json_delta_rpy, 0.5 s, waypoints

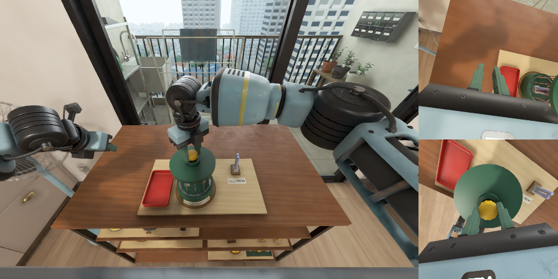R 456 58 227, 0 0 -100, 67 -74 0, 36. L 473 337 238, 57 1 -82, 0 -100 -1, 20. Base. Camera 124 0 589, 75 0 -67, 0 -100 0

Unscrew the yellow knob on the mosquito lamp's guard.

{"right": {"position": {"x": 0.1, "y": 1.0, "z": -0.6}, "rotation": {"roll": -0.2, "pitch": 0.1, "yaw": 2.0}, "grip": 0.62}, "left": {"position": {"x": 0.2, "y": 0.4, "z": -0.6}}, "base": {"forward": 0.1, "left": 0.0, "turn_left": 0.0}}
